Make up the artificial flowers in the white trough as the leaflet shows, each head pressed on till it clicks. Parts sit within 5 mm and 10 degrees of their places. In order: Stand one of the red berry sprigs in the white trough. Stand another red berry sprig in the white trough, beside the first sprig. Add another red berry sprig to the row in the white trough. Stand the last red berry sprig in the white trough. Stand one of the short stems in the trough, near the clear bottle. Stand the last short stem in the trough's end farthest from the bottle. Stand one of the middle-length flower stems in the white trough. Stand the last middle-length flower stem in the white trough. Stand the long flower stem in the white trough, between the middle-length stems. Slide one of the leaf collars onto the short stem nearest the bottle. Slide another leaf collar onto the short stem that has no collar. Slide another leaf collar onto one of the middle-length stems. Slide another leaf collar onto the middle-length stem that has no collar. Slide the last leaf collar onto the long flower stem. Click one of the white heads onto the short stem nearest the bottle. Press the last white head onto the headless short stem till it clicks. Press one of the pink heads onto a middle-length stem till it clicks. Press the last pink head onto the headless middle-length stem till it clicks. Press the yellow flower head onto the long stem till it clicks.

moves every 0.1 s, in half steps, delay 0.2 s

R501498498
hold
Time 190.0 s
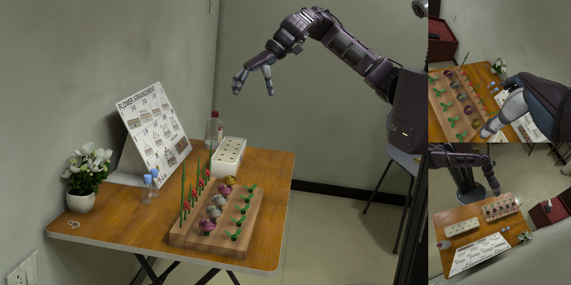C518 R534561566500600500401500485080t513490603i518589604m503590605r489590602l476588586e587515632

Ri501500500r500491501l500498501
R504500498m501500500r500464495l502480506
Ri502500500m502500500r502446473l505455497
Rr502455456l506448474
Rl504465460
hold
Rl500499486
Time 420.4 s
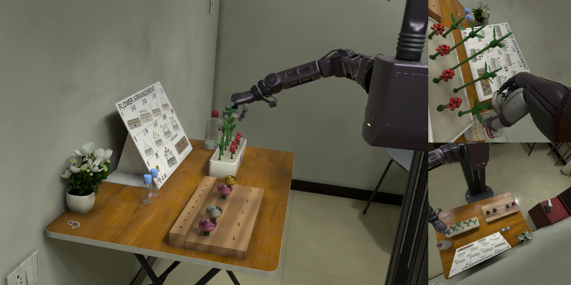C518 R528610682464590524410474464042t513502605i513577606m504536563r492534556l482533550e623550666

R502496497
R499490497
R499484497
R503474495
R507464493
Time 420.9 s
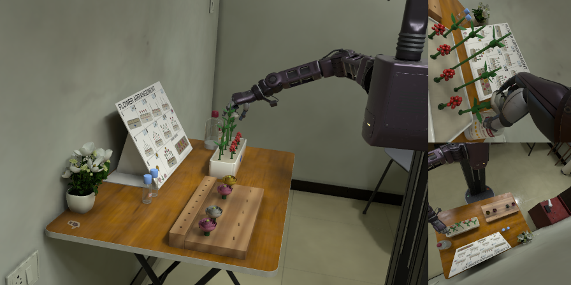C518 R529609682464590524410474464042t513502605i513577606m505537563r492534556l482533550e624550667

R512450489
R513446487
R509460489
hold
hold
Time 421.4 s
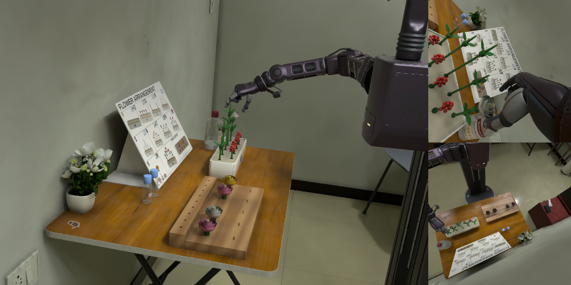C518 R531599681464590524410474464042t513502605i513577606m505537563r492534556l482533550e629549667

hold
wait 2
R498496492t500503500i500497500
R497490483t500504500m500500499r500500499
R487476465t500503500m500499500r500501500
R480460446t500504500i500497500m500500499
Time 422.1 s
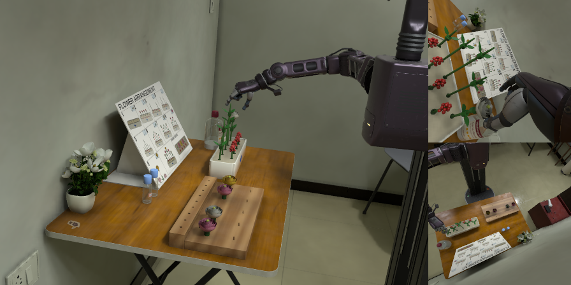C518 R531598680464590524410474464042t513502605i513576606m505537563r492534556l482533550e630549667

R470444425500498500500t500499500i500501500m499500500r500500501
R465434410t500504500i500496500m500500499r500500499
R464434402500498500500t500499500i500501500m500500501r500499500
R462438394e459474497
R465448389500498500500e449468493
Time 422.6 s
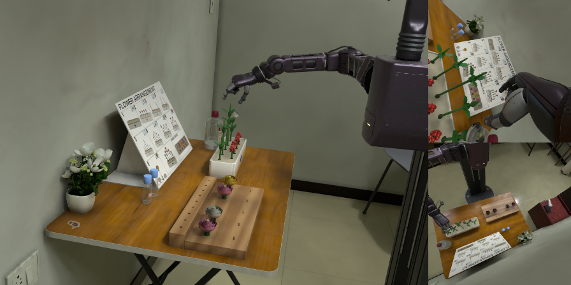C518 R526588667464590524411474464036t513506605i513573606m505537562r492534556l482533550e628547667

R468460384
R472476382500498500500
R477488378
R482504374498498499500
R485516376500498500500
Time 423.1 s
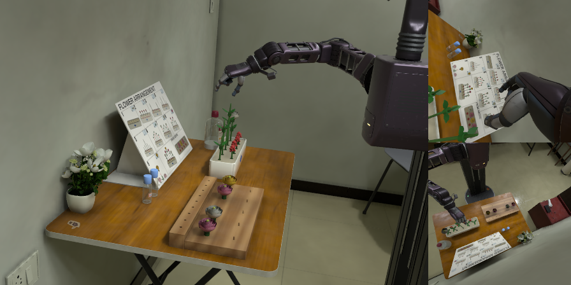C518 R518577641464590524411474462037t513506605i513574606m505537563r492533556l482533550e616541665

R488528375500496500500e419484471
R492534377
R497542381
R500548383500496500500
R501550393
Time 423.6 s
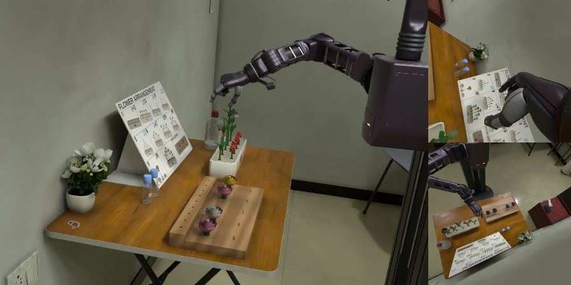C518 R514581612463590523412474461037t513505605i513574606m505537563r492533556l482533550e597537659

R501548400500494500500
R501540417500494500500e440518456
R502534432498492499500e455514463
R503534433e455522459
R504542424500494500500e448530447
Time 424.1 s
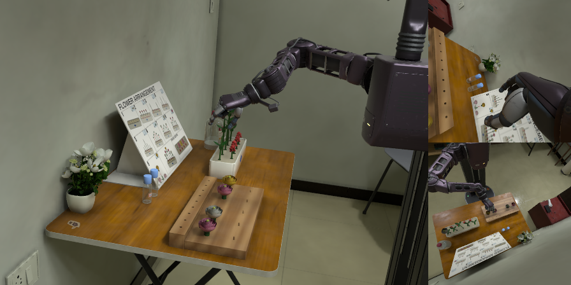C518 R514593587463590522413474458037t513505605i513574606m505537563r492533556l482533550e578542648

R504550407e438538431
R501556396e436544415
R502560391500498500500e440554406
R503560390e447554401
R503560390e457554398
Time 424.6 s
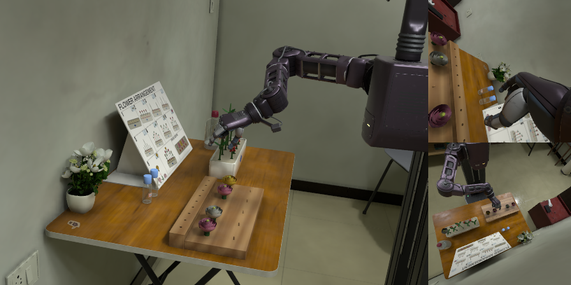C518 R515603568462590520415475454037t513505605i513574606m505537563r492533556l482533550e565549633

R503562390e466558394
R502560391e475552395
R503560397500498500500
R502554413
R499544435
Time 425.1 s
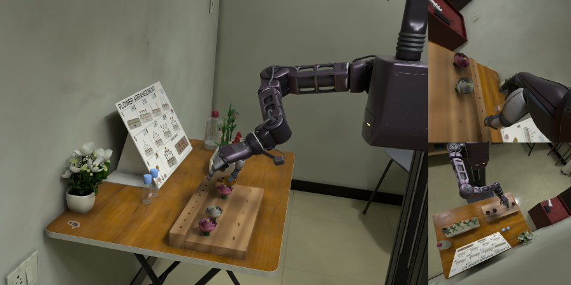C518 R515618541462591520415475454037t513505605i513574606m505537563r492533556l482533550e555562608

R499530461
R499516480
hold
hold
hold
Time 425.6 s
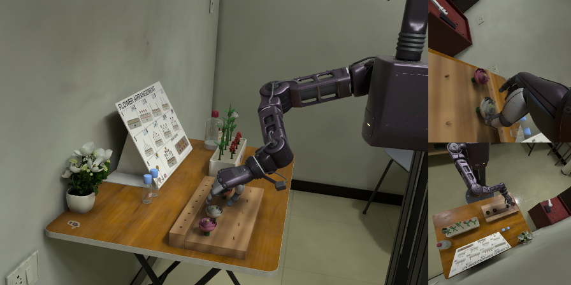C518 R515628527462591520415475453037t513505605i513574606m505537563r492533556l482533550e555570594

hold
hold
R502500501
hold
R502500501
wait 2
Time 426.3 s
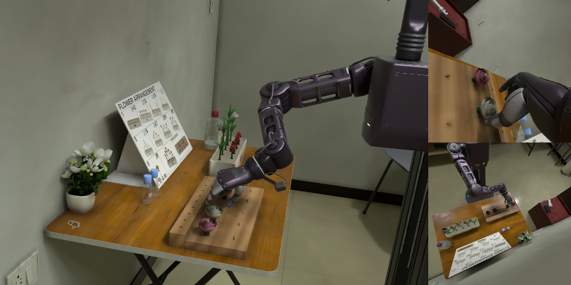C518 R515628527462591519415475453037t513505605i513574606m505537563r492533556l482533550e555570594

R494508501501500503500
R488520504
R484534506e505516496
R481542507e507518497
R484534506e505516496
R491524503e504512498
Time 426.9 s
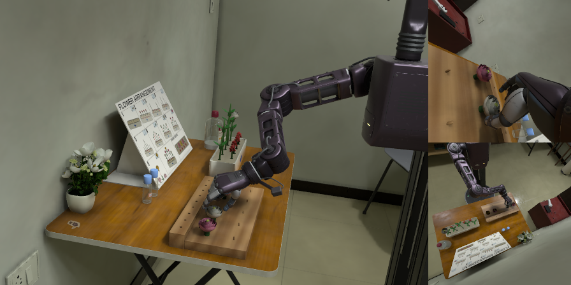C518 R512633528461590520416474453037t513505605i513574606m505537563r492533556l482533550e555572594

R496512502
R500504500
hold
hold
Rt500505500i500496500
hold
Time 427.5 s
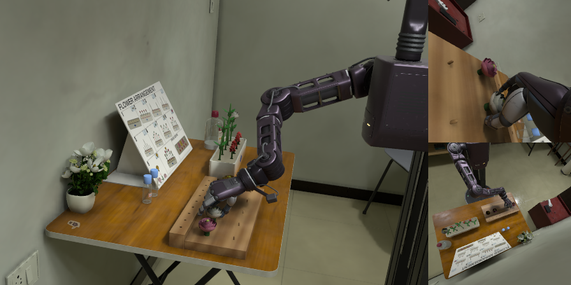C518 R510637529461590520416474453037t513505605i513574606m505537563r492533556l482533550e556575594

R501500498498500499500
Rt500504500i500496500
R501502498t500504500i500496500
R500502500i500496500
R500502500t500504500i500495500
R500502500t500499500i500495500
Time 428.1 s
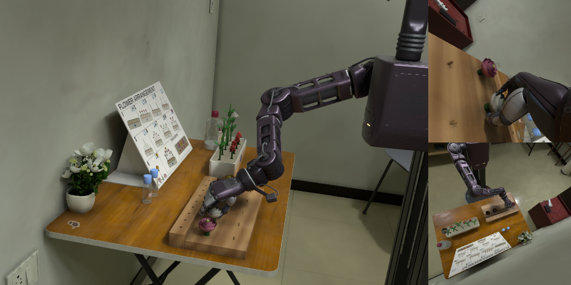C518 R510637529462590519415474453028t513512605i513568606m505537563r492533556l482533550e556575594

R500504500i500494500
Ri500494500
R500506500i500494500
Ri500494500
R500508500i500493500m500500501
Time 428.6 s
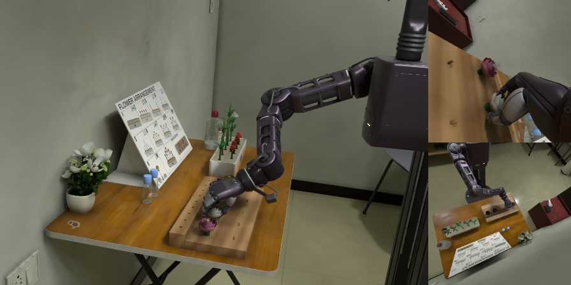C518 R510637529462590519416474453024t513512605i513561606m505537562r492533556l482533550e556575594

R500510500i500493500
R500514500t500505500i501495499m500500501
R500516500t500508499i501494497m500500499r500500498l500500498
Rm500500498
Rt500509499i500493498m500500498r500500497
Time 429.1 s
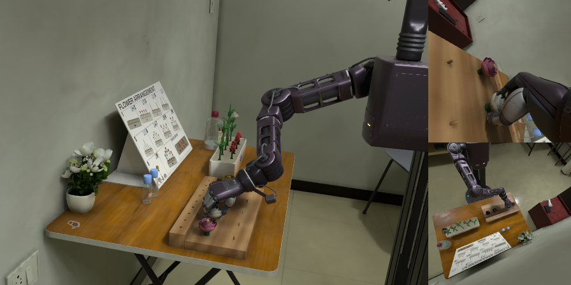C518 R510638529461590519416474453022t513511605i513555606m505537560r492533556l482533550e557576594

R503508499l500500498
R503504499i500495500m500499499r500500498
R502502501
hold
Ri501493498m500499499r500501498l500501499
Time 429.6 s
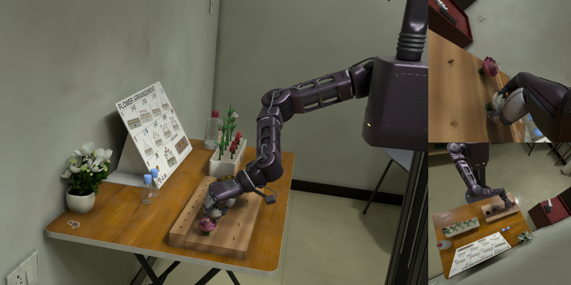C518 R510638529462590519415474453019t512514604i513553605m505538557r492533552l482533547e557576593

hold
hold
R501494498
R500482500
R501460503t501505500i501494499r499501499
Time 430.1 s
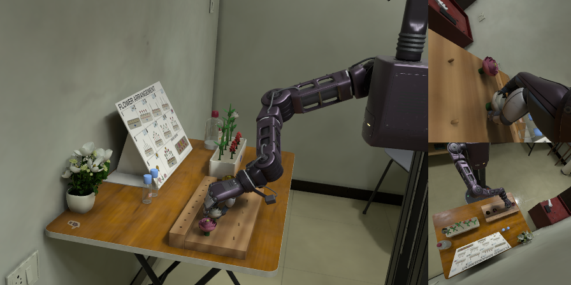C518 R510638529462590519415474453018t513515604i513553605m505537555r492534550l482534546e557576594

R501438513i501495499m500500501r499501500e487456523
R504422534e488442544
R504414555r500500501e492434564
R506416578m500500501
R508420591
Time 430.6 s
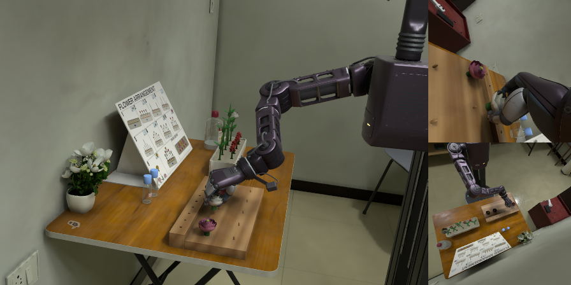C518 R510628532462590519416474453018t513514604i513554605m505537556r491535550l482534545e555569598

R510430602e524442602
R510436605i500494499e535444604
R508442608t500506499i500493498e545444603
R508444608r500500499
R510446609i501493498m500500499
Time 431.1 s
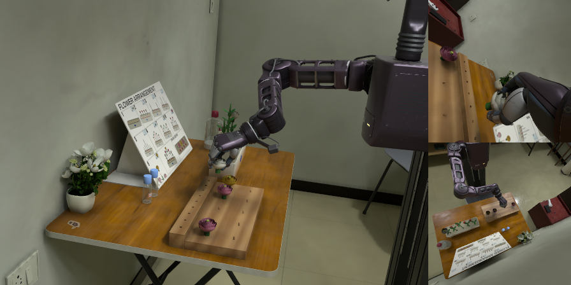C518 R511610554462590519416474453018t513514604i513554605m506537556r492535550l482534546e558555621

R510448609
R509450611502498501500e582462587
R509456611t500505500i500495499e590462582
R510462616m500500501e595470574
R510470616r500500501e598482566
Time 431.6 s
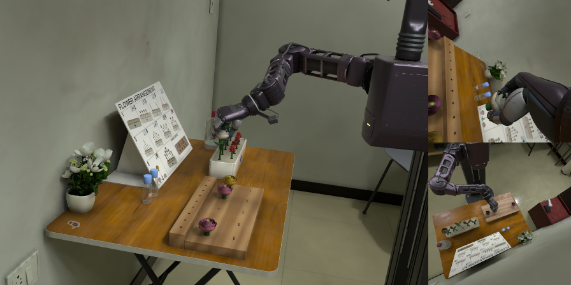C518 R513597580461590519416474453018t513515604i513553605m506537556r492535550l482534545e574544644

R511484619e594494554
R509502618e591504547
R507526610e575514535
R508544598
R506554571
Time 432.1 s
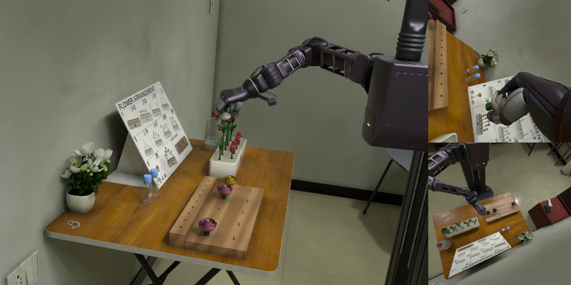C518 R515592609461590519416474452018t513514604i513554605m506537556r492534551l482534545e596541659

R505552547i501494499
R502540523t500506500i501493499
R502520508t500505500i501495499
R500506500
hold
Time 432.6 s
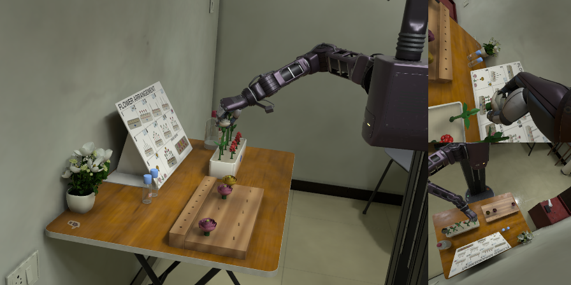C518 R516603626461590519416474452018t513514604i513554606m506537556r492535551l482534546e605546663

hold
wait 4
R501500496
hold
hold
hold
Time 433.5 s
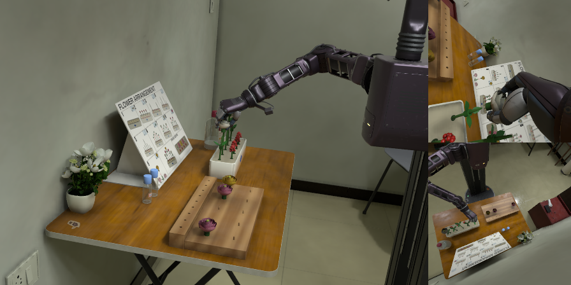C518 R516604626461590519416474452019t513514604i513554605m506537556r492535551l482534546e605546663

R500502500
R500504500
R498508499
R499510497
R499512497
R501510498
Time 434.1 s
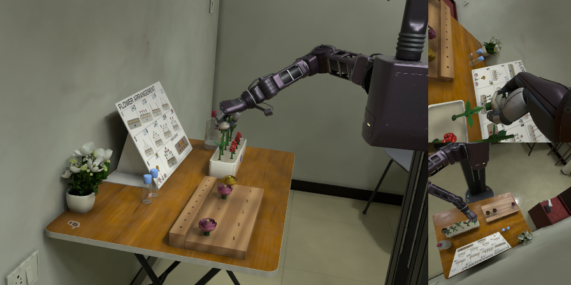C518 R516605626461590519416474452019t513514605i513554605m506537556r492535551l482534546e605547663

R501510498
R501510498
R501508498
hold
hold
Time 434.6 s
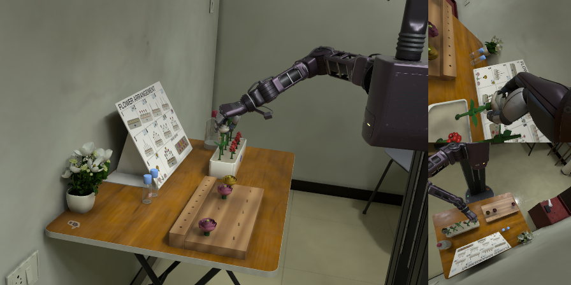C518 R516608626461590519416474452018t513514604i513554605m506537556r492535551l482534546e604548663

hold
R499504502
R498508503
R497512505
R497514505t501506499i500494499
R496516502
R497518501r500500499
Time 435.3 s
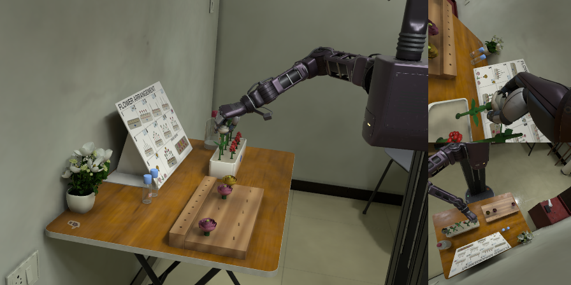C518 R515609626461590519416474452019t513514604i513554605m506537556r492535551l482534546e604549663

R500518500i501493499m500499501
Rr500501499
R498504499
R500500500
hold
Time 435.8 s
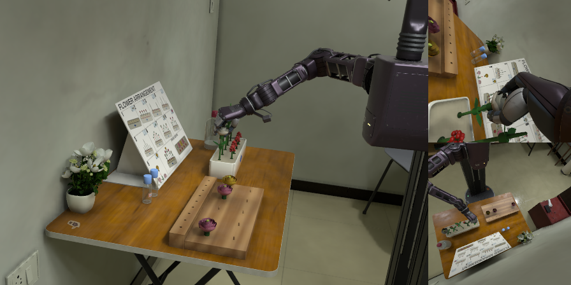C518 R515611627461590519416474452018t513515604i513554606m506537555r492535550l482534545e603550662

R500500500
hold
hold
Rt500503500i500497499
Rt499500500i500499500
Rt500498500i500502500
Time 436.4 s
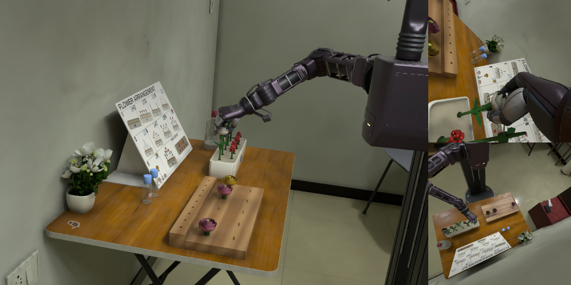C518 R515610627461590519416474452019t513514604i512555606m506537556r492535550l482534545e604550662

Rt500496500i500504500
Rt500490500i500516499m500500502r500500501l500500501
Rt500480499i501525498m500499504
Rt500486500i500519499m500498505r500500502l500500502
R499500497t500496500i500509500m500499506l500500502
Rt500505500i500500501m499500506r500500502
Ri500498500
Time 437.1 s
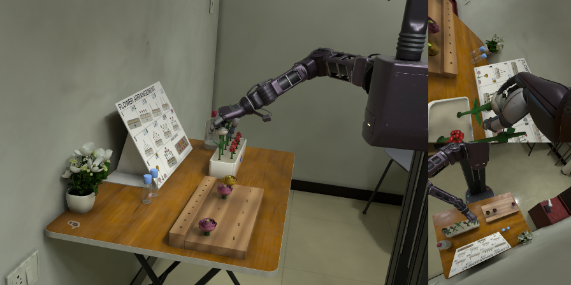C518 R515610627461590519416474452046t513497604i513577605m506536557r492535551l482534546e604549662

Rm499501506r500500502l500500501
R500504500m500502506
hold
R501504498r500499501l501500501
R502502497
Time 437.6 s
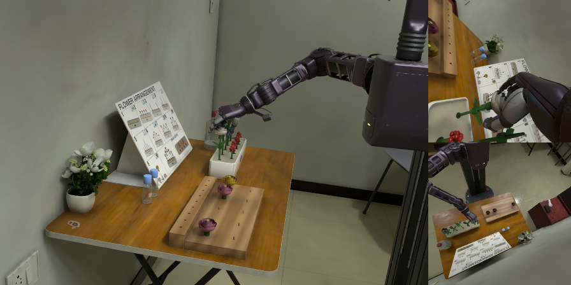C518 R515610627461590519416474452042t513502604i513576605m505536562r492535553l481534548e604549662

Rm500500503
R501502498r500499501l500499501
R501502498
hold
R499502497m500500501
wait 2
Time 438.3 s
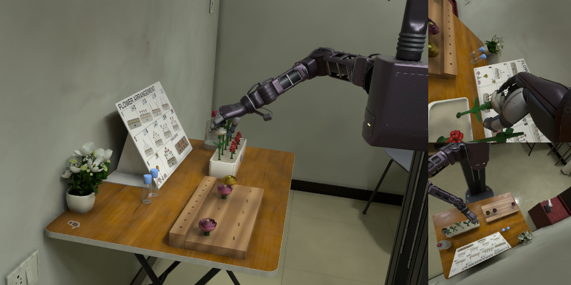C518 R516609626461590519416474452042t513502604i513576605m505538565r492534555l482533550e604549663

Rm500499500
hold
R499502497m500499499
R501502498m500499499
R503502499m500499499
R506500502
R508500503
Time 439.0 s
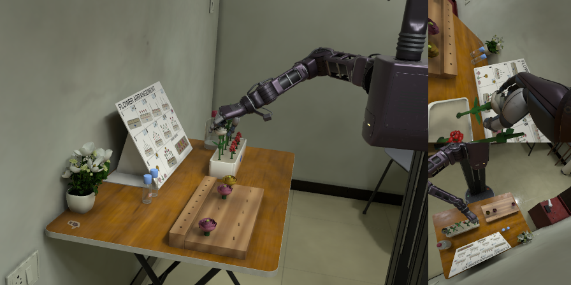C518 R516609626461590519416474452042t513502604i513576605m505536563r492534555l482533550e604549663

R508500503
R506500502
Rm500501500
R501498498
R500494500
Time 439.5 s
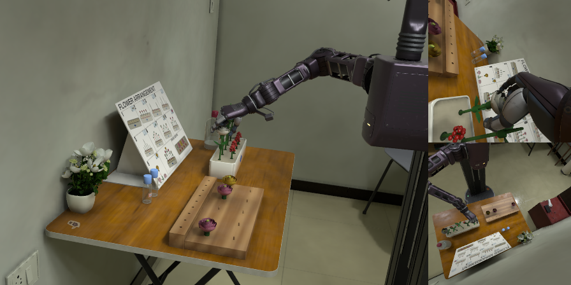C518 R517609627461590519416474452041t513502604i513576605m505536562r492534555l482533550e606549663

R500488500
R502478497
R506470494
R509458494
R513448492
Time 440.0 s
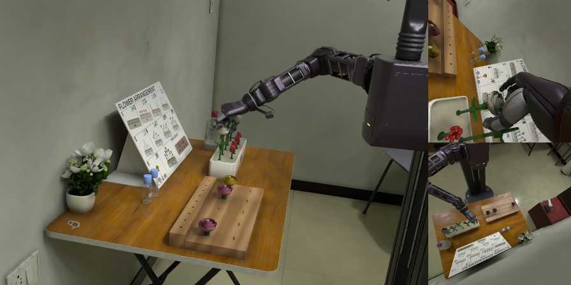C518 R517607627461590519416474452042t513502604i513576605m505537562r492534555l482533550e606548663

R513454492e515476503
R509472494
hold
hold
hold
